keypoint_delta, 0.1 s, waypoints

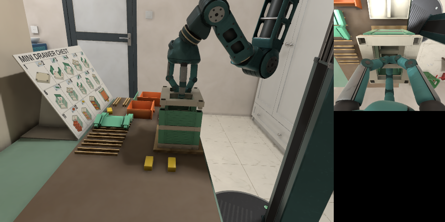R 51 174 578, 0 100 0, 85 0 -52, 6, tips 0 -6 151, 6 3 151, -19 11 152. Base. Camera 345, 2 38 93, 100 -5 0

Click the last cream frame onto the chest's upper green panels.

R499510500504500497496500502t500516490i480488484m522487488 B500500500
